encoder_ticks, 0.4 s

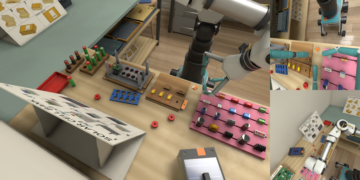R joints 112 -4 -104 92 118 -101 30, 451 73 886, -20 -45 -87, 41 77 -49, 43, tips 0 -26 168, 25 14 170, -24 14 169. Torso joints 262. Base. Camera 939 54 1409, -52 -32 -79, -45 89 -7
3317,2001,867,3097,3387,894,2389,43,0,-26,168,25,14,170,-24,14,169,262,0,0,2048

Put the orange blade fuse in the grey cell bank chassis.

3294,2013,818,3135,3370,932,2360,31,0,-22,167,19,11,167,-19,11,167,261,0,0,2048
